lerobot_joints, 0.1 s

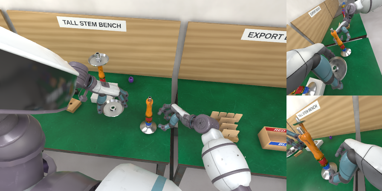R joints 42 42 -35 104 84 -47 16, 625 -75 74, -28 71 -64, 93 37 0, 37, tips 22 18 143, 22 98 144, 9 54 93. L joints 116 63 -116 132 51 -41 41, 545 145 160, 0 0 -100, -72 69 0, 104, tips 21 2 154, 34 -122 156, 9 -122 154. Torso joints 483. Base. Camera 56 -215 865, 64 26 -73, 39 -92 1
{"right_j1.pos": 41.7, "right_j2.pos": 42.4, "right_j3.pos": -34.6, "right_j4.pos": 103.8, "right_j5.pos": 84.4, "right_j6.pos": -47.0, "right_j7.pos": 16.4, "right_grip.pos": 31, "right_thumb_x.pos": 22.4, "right_thumb_y.pos": 18.3, "right_thumb_z.pos": 142.7, "right_index_x.pos": 22.4, "right_index_y.pos": 98.3, "right_index_z.pos": 144.1, "right_middle_x.pos": 8.8, "right_middle_y.pos": 54.1, "right_middle_z.pos": 92.6, "left_j1.pos": 115.8, "left_j2.pos": 63.0, "left_j3.pos": -115.9, "left_j4.pos": 131.7, "left_j5.pos": 50.6, "left_j6.pos": -40.6, "left_j7.pos": 41.0, "left_grip.pos": 87, "left_thumb_x.pos": 21.3, "left_thumb_y.pos": 2.3, "left_thumb_z.pos": 154.2, "left_index_x.pos": 33.6, "left_index_y.pos": -122.3, "left_index_z.pos": 156.0, "left_middle_x.pos": 9.1, "left_middle_y.pos": -121.6, "left_middle_z.pos": 154.2, "t1.pos": 483.1, "forward.pos": 0.0, "left.pos": 0.0, "turn_left.pos": 0.0}

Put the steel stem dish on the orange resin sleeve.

{"right_j1.pos": 41.7, "right_j2.pos": 42.5, "right_j3.pos": -34.6, "right_j4.pos": 103.9, "right_j5.pos": 84.4, "right_j6.pos": -46.9, "right_j7.pos": 16.5, "right_grip.pos": 32, "right_thumb_x.pos": 22.1, "right_thumb_y.pos": 18.1, "right_thumb_z.pos": 142.7, "right_index_x.pos": 22.2, "right_index_y.pos": 98.2, "right_index_z.pos": 144.2, "right_middle_x.pos": 8.8, "right_middle_y.pos": 54.1, "right_middle_z.pos": 92.3, "left_j1.pos": 119.5, "left_j2.pos": 58.7, "left_j3.pos": -113.8, "left_j4.pos": 130.0, "left_j5.pos": 56.3, "left_j6.pos": -42.8, "left_j7.pos": 41.3, "left_grip.pos": 75, "left_thumb_x.pos": 22.0, "left_thumb_y.pos": -12.7, "left_thumb_z.pos": 155.4, "left_index_x.pos": 33.2, "left_index_y.pos": -118.7, "left_index_z.pos": 156.7, "left_middle_x.pos": 9.2, "left_middle_y.pos": -112.3, "left_middle_z.pos": 154.3, "t1.pos": 482.4, "forward.pos": 0.0, "left.pos": -0.2, "turn_left.pos": 0.0}
